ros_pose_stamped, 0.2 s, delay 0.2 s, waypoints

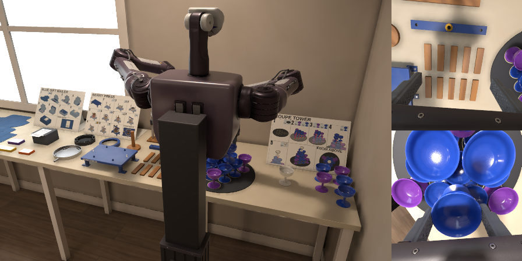R 437 -37 181, 0 -1 -100, 94 -34 0, 72. L 531 356 265, 0 0 -100, 0 -100 0, 110. Base. Camera -888 -314 877, 86 30 -41, 33 -94 -1
right_pose: {position: {x: 0.4374, y: -0.0375, z: 0.1815}, orientation: {x: 0.819, y: 0.573, z: -0.002, w: 0.003}}
right_gripper: {position: 0.0717}
left_pose: {position: {x: 0.5313, y: 0.3563, z: 0.2649}, orientation: {x: 1.000, y: 0.000, z: -0.001, w: 0.000}}
left_gripper: {position: 0.1100}
base: {forward: 0.0000, left: 0.0000, turn_left: 0.000}

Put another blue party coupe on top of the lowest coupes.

right_pose: {position: {x: 0.4375, y: -0.0374, z: 0.1823}, orientation: {x: 0.817, y: 0.576, z: 0.002, w: -0.001}}
right_gripper: {position: 0.0628}
left_pose: {position: {x: 0.5315, y: 0.3547, z: 0.2652}, orientation: {x: 1.000, y: 0.000, z: 0.000, w: -0.001}}
base: {forward: 0.0007, left: 0.0001, turn_left: 0.000}
